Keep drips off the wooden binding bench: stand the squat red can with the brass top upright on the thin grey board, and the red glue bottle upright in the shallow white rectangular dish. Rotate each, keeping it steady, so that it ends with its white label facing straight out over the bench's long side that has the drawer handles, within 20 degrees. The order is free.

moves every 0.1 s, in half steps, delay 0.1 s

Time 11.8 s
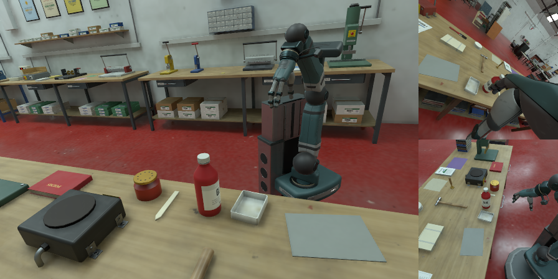C525 R561564458500600500430500429096t515488623i521606624m504606625e618581523

hold
R500496500
R500490500e500490500
R500480500e502478502
R500468500e502466502
R500458500e500460500
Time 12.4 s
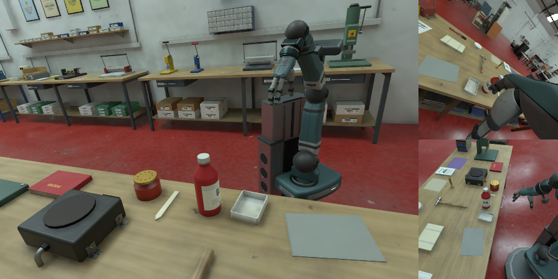C525 R561561458500600500430500429096t515488623i521606624m504606625e618578523

R500452500e495456495
R500450500e493456493
R500454498e495458497
R500458500e500458500
R500460500e502458502
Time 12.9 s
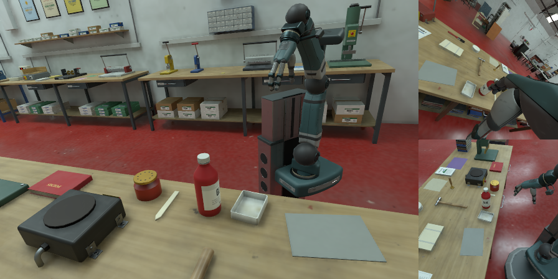C525 R561548458500600500430500428096t515488623i521606624m504606625e617567521

R500458500e500458500
R500458500e500458498
R500460500e500460500
R500460500e500460500
R500460500e500460500
